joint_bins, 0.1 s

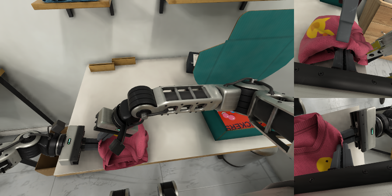R joints 59 21 -84 117 -121 58 -85, 300 110 855, 1 64 -77, 1 77 64, 2. L joints 15 65 -55 112 -45 42 -101, 291 111 811, -1 -94 -33, -100 1 0, 3. Torso joints 379. Base. Head -8 50. Camera 116 -11 1247, 64 -9 -77, -14 -99 0

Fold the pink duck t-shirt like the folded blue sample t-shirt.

126 131 129 129 128 123 125 0 128 126 127 128 126 127 129 1 128 128 128 128 128 128
